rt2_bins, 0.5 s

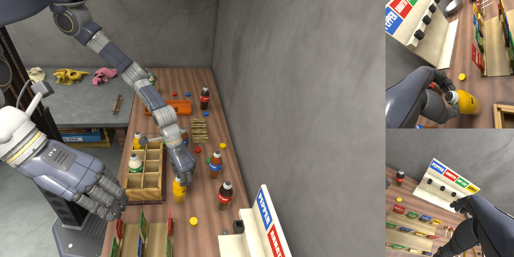R 430 -412 450, 0 0 -100, 100 0 0, 96, tips 15 -12 123, 21 106 124, 4 106 125, -13 107 122, -28 104 102. L 543 -120 139, 0 0 -100, -70 71 0, 30, tips 15 -24 124, 24 -68 125, 6 -70 125, -10 -40 66, -21 -39 59. Base. Camera 636 -624 834, -8 75 -66, 99 14 4

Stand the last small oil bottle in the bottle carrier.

0 128 128 128 128 128 128 0 128 128 128 128 128 128 128 128 128 128 128 128 128 128 128 128 128 126 128 128 128 227 128 125 128 127 131 128 128 131 128 128 128 128 128 128 128 128 128 128
